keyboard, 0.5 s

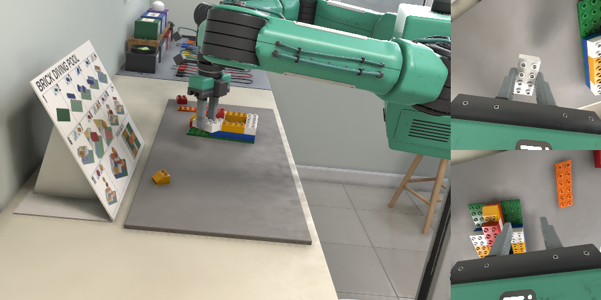R -23 407 1528, 0 100 0, 3 0 100, 46. L -5 423 1261, 0 100 0, 61 0 79, 30. Base. Camera 523, 4 37 93, 99 -10 0

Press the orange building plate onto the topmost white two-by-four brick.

R> a37 f52 w83 q4 L> d13 r26 w134 q22 x30
